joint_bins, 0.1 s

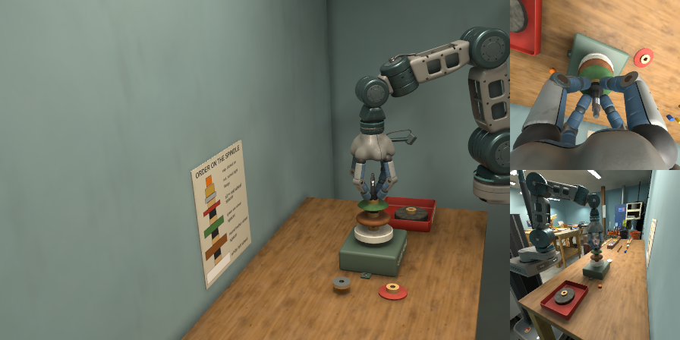R joints -4 -24 3 110 0 67 -37, 514 169 200, 0 0 -100, 42 91 0, 28, tips 0 -23 158, 24 0 157, 0 24 158, -23 0 158. Torso joints 590. Base. Camera 217 1485 724, 41 -86 -32, -91 -41 -8

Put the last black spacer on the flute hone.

127 129 126 120 128 138 128 75 128 128 128 128 128 128 128 128 128 128 128 128 128 128 128 128
